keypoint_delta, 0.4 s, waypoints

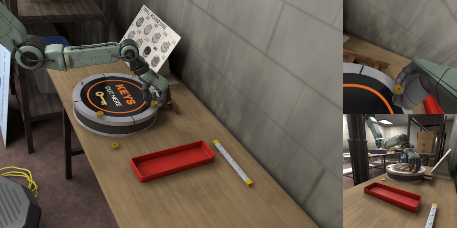R 54 805 1169, 0 100 0, 100 0 2, 32, tips 19 30 149, 31 81 150, 9 82 150, -13 48 80. Base. Camera 908, 9 59 80, 99 -16 0

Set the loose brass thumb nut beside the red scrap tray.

R499500499529500502475499501t500509500i500490500m500491500r500501500 B500500500
